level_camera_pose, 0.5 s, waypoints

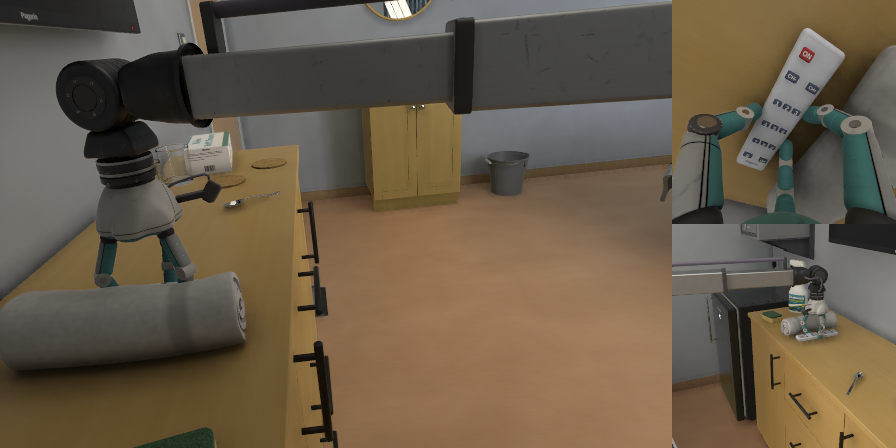R -248 275 483, 0 100 0, 3 0 -100, 51, tips 0 -36 147, 26 17 145, -27 18 146. Camera 297, -3 38 92, 100 8 0
R438569371500600500503500400051t500500500i500500500m500500500

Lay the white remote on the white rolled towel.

R438555371500600500503500400036t500513497i491493496m510491496
